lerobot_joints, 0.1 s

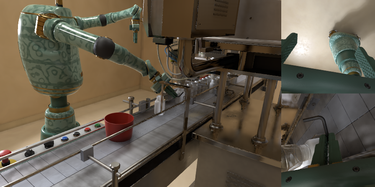R joints 80 34 -104 78 43 -60 -13, 665 -250 56, 74 -14 -66, -66 -35 -67, 4. L joints 105 56 -85 88 143 -131 81, 492 354 287, 0 0 -100, 0 -100 0, 110. Torso joints 405. Camera 375 -1358 416, 9 95 -30, 100 -9 3
{"right_j1.pos": 80.0, "right_j2.pos": 34.1, "right_j3.pos": -103.8, "right_j4.pos": 78.3, "right_j5.pos": 42.9, "right_j6.pos": -59.7, "right_j7.pos": -13.0, "right_grip.pos": 4, "left_j1.pos": 104.7, "left_j2.pos": 55.9, "left_j3.pos": -85.2, "left_j4.pos": 88.2, "left_j5.pos": 143.0, "left_j6.pos": -130.5, "left_j7.pos": 80.5, "left_grip.pos": 100, "t1.pos": 404.9}

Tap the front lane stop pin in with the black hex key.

{"right_j1.pos": 80.0, "right_j2.pos": 33.9, "right_j3.pos": -103.8, "right_j4.pos": 78.7, "right_j5.pos": 43.3, "right_j6.pos": -59.2, "right_j7.pos": -13.4, "right_grip.pos": 0, "left_j1.pos": 104.7, "left_j2.pos": 56.0, "left_j3.pos": -85.1, "left_j4.pos": 88.1, "left_j5.pos": 142.9, "left_j6.pos": -130.5, "left_j7.pos": 80.3, "left_grip.pos": 100, "t1.pos": 404.8}
